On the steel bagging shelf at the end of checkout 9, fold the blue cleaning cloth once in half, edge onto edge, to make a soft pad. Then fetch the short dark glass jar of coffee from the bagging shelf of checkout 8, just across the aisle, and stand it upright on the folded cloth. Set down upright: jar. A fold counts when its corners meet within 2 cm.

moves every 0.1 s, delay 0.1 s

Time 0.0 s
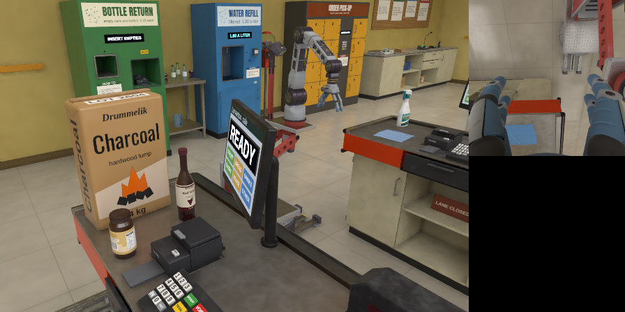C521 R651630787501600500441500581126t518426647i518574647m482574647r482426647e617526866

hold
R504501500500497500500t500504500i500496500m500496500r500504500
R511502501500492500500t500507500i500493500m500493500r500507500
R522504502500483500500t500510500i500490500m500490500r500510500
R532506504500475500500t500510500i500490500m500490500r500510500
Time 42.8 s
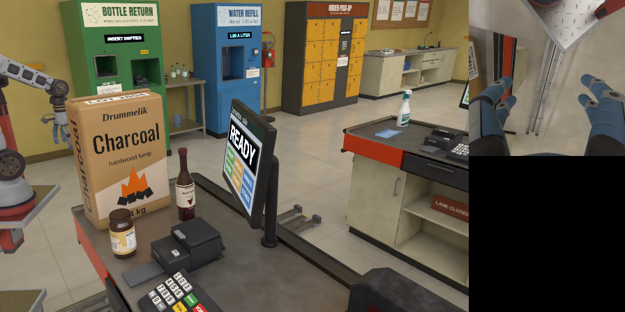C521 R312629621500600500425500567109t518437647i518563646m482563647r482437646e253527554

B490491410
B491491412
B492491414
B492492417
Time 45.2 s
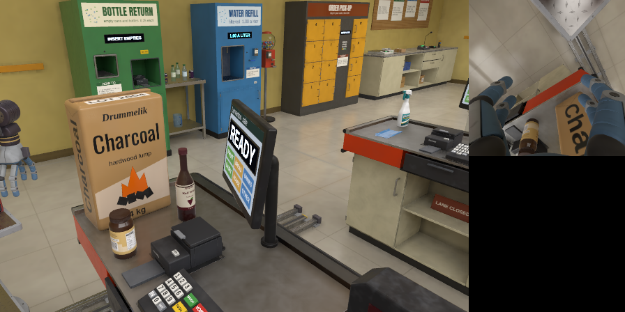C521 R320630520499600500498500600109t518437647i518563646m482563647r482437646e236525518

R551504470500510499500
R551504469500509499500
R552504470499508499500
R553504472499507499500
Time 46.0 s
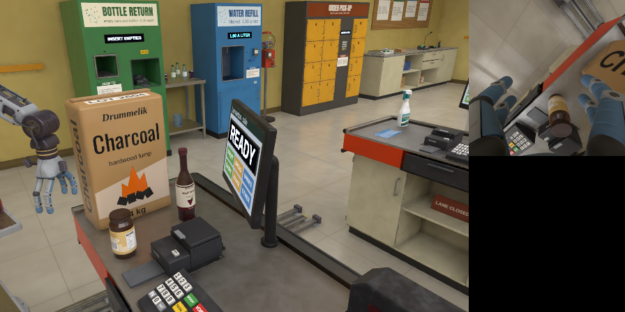C521 R363633499501600501517499599109t518437647i518563646m482563647r482437646e277533512

R560501493499499499500
R560501497
R560502502500498500500
R559504506500497500500
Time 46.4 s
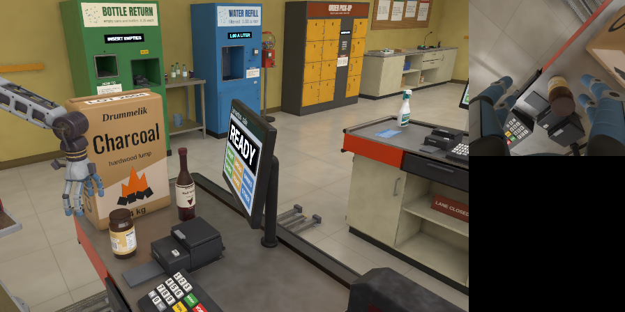C521 R387634497501600500515500599109t518437647i518563646m482563647r482437646e297544509

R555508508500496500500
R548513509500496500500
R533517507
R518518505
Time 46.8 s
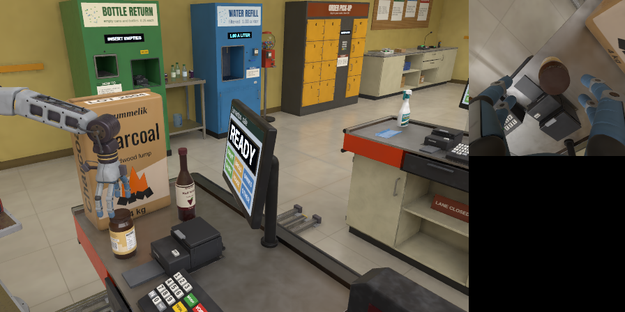C521 R405638500499600500510500599109t518437647i518563646m482563647r482437646e311555509

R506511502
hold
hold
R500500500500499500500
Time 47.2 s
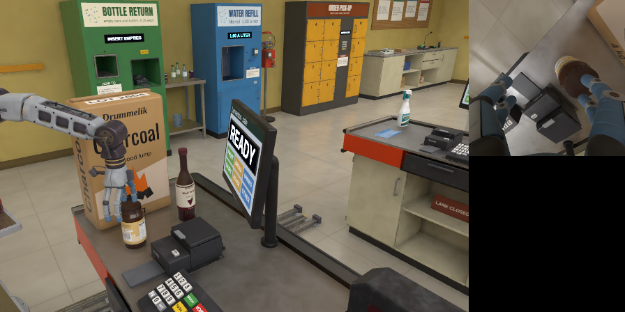C521 R408641501500600500510500599109t518437647i518563646m482563647r482437646e316559510

hold
R499499499500499500500
R498496497500497499500
R497496495500494497500
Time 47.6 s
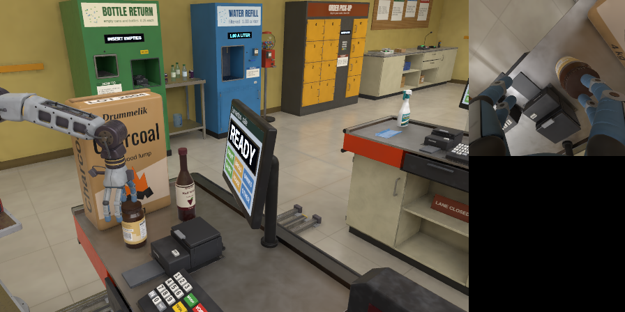C521 R408641501500600500508500600109t518437647i518563646m482563647r482437646e315559510

R497498494500490496500
R497500494500487496500
R497500493500486496500
R498498494500486495500
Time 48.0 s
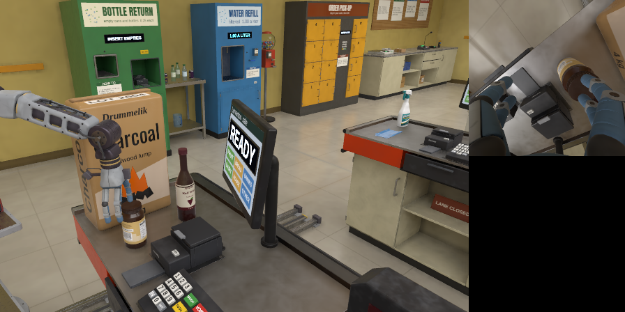C521 R407640498506600501492500600109t518437647i518563646m482563647r482437646e312555508

R499499495501486494500
R501499499501486494500
R502500502501486495500
R503500508501485496500
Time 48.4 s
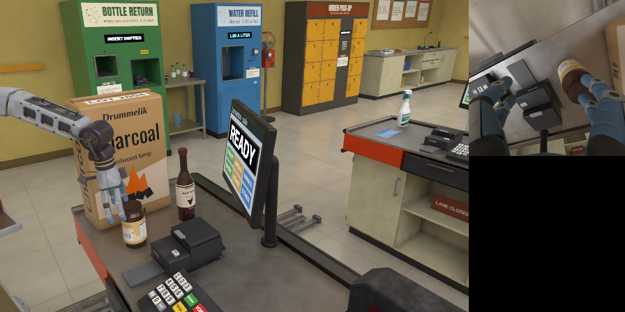C521 R407640498513599503475500597109t518437647i518563646m482563647r482437646e309553508

R503500512502485496500
R503500517502485497500
R503500519501485497500
R503500522501485498500
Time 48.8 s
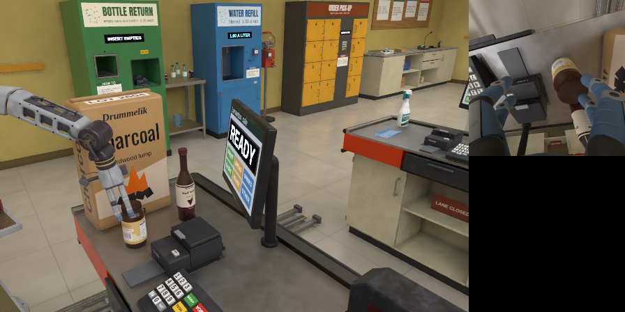C521 R408640503516598508455500590109t518437647i518563646m482563647r482437646e308552508

R502500524501485499500
R502501525501485499500
R501501525500486499500
R501502523500488500500
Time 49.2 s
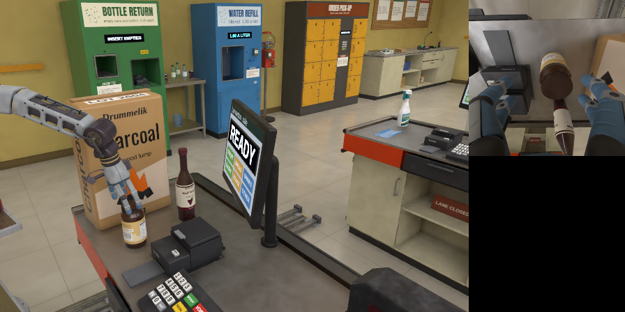C521 R409640512516598513438500578109t518437647i518563646m482563647r482437646e308552511

R501504519500490500500
R501504511501494500500
R500502505
R500501501
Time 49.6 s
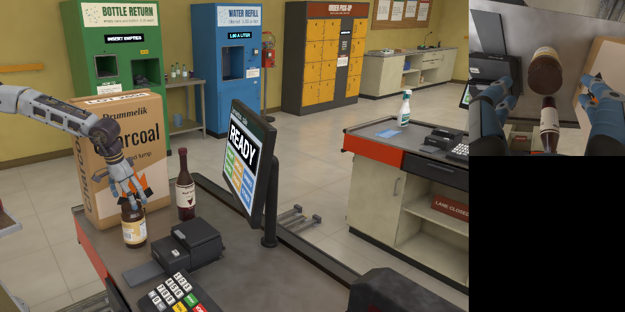C521 R409641519515598515429500570109t518437647i518563646m482563647r482437646e309553514

R500500500500500500500
hold
R500501499
R500504499
R501508498
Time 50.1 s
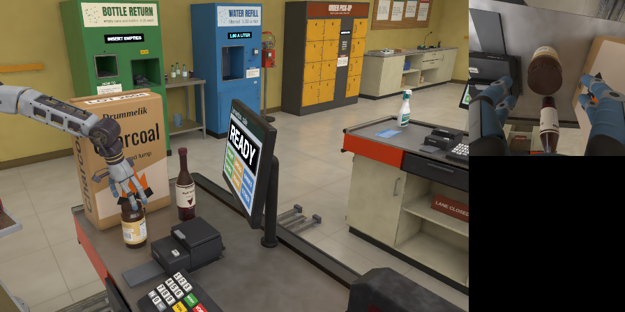C521 R409642519515598515429500570109t518437647i518563646m482563647r482437646e310553514

R501511498
R500512498
R500511500
R500509500
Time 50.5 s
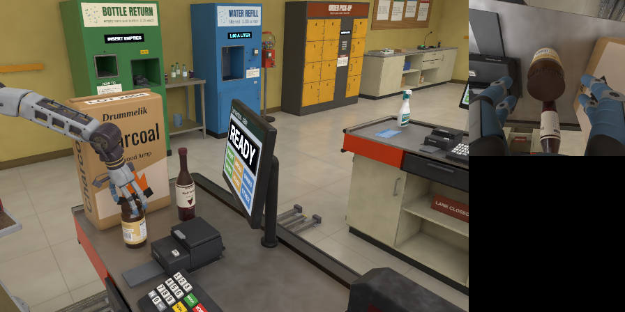C521 R410646518515598515429500570109t518437647i518563646m482563647r482437646e311554513

R500506500
hold
hold
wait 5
R500508499t500504500i500496500m500497500r500504500
